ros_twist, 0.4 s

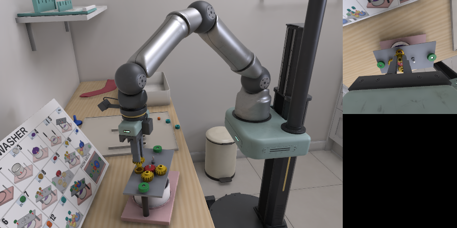R 524 368 958, 0 0 -100, -33 -94 0, 14. Base. Camera 489 995 1372, -9 -90 -42, -99 11 -3

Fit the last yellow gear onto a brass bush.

twist: {linear: {x: 0.001, y: 0.000, z: -0.008}, angular: {x: 0.00, y: 0.00, z: 0.00}}
gripper: {position: 0.000}
cmd_vel: {linear: {x: 0.000, y: 0.000}, angular: {z: 0.000}}
